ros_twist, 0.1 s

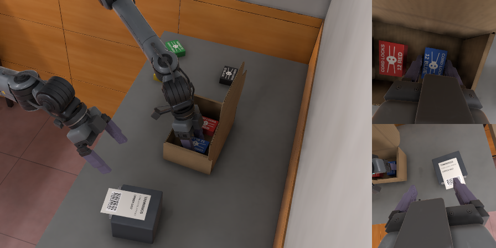R 442 -260 176, 65 0 -76, 0 -100 0, 94. L 603 -28 23, 34 -3 -94, -8 -100 0, 59. Camera 787 -932 1092, -16 66 -73, 95 30 6

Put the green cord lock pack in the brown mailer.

right_twist: {linear: {x: 0.000, y: 0.000, z: 0.000}, angular: {x: 0.00, y: 0.00, z: 0.00}}
right_gripper: {position: 0.094}
left_twist: {linear: {x: -0.001, y: 0.002, z: 0.072}, angular: {x: 0.00, y: 0.00, z: 0.00}}
left_gripper: {position: 0.059}
